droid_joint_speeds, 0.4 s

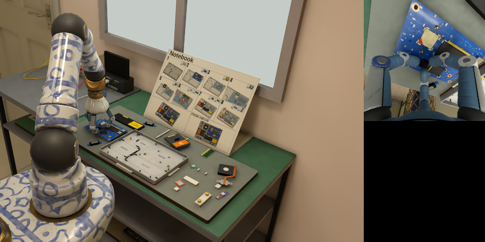R joints -41 44 -4 94 4 41 125, 454 312 26, 1 0 -100, 2 -100 0, 21, tips 0 -19 133, 16 9 132, -16 9 133. Torso joints 519. Base. Camera -360 -677 812, 70 50 -50, 61 -79 7

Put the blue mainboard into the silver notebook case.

[0.00, 0.00, 0.00, 0.00, 0.00, 0.00, 0.00, 1.00, 0.000, 0.009, -0.002, -0.008, -0.006, 0.000, 0.009, -0.002, -0.001, 0.000, 0.000, 0.000, 0.000]
